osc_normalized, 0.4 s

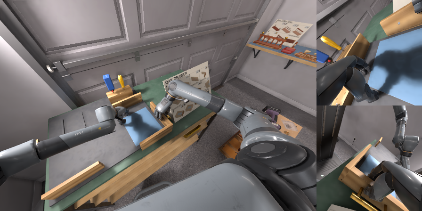R 490 -188 67, 0 0 -100, -27 96 0, 11, tips 17 33 123, 25 61 125, 6 61 124, -14 61 121. L 592 63 29, 5 7 -100, -87 49 -1, 60, tips 17 -8 124, 27 -84 125, 6 -85 125, -16 -85 121. Base. Camera 123 -26 634, 62 -22 -75, -33 -94 0

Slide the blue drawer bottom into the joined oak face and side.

[0.000, 0.000, 0.000, 0.002, 0.003, 0.004, 1.00, 0.000, 0.000, 0.000, 0.000, 0.000, 0.000, 0.000, 0.000, 0.000, 0.000, 0.000, 0.000, -0.003, 0.000, 0.018, 0.000, 0.000, 0.000, -0.24, 0.000, 0.000, 0.000, 0.000, 0.000, 0.000, 0.000, 0.000, 0.000, 0.000, 0.000, 0.000, 0.000, 0.000, 0.000]
